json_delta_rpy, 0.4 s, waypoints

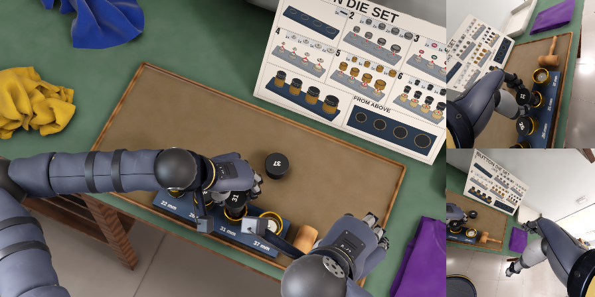R 433 5 396, 0 0 -100, 100 0 0, 96, tips 15 -12 123, 21 106 124, 4 106 125, -13 107 122, -28 104 102. L 490 233 108, 0 0 -100, -87 50 0, 38, tips 15 -19 124, 24 -73 126, 7 -72 125, -10 -42 56, -22 -42 51. Camera 147 -38 1321, 31 27 -91, 65 -76 0

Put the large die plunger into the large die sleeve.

{"right": {"position": {"x": 0.0, "y": 0.2, "z": 0.0}}, "left": {"position": {"x": -6.1, "y": -6.9, "z": -4.2}, "rotation": {"roll": -0.1, "pitch": 0.3, "yaw": -0.1}, "grip": 0.24, "thumb": {"thumb_x": 0.9, "thumb_y": -14.0, "thumb_z": -2.8}, "index": {"index_x": -1.0, "index_y": 7.9, "index_z": -1.3}, "middle": {"middle_x": -0.2, "middle_y": 6.1, "middle_z": -1.7}, "ring": {"ring_x": 0.0, "ring_y": -0.5, "ring_z": -0.4}, "little": {"little_x": 0.4, "little_y": 0.1, "little_z": 0.0}}}
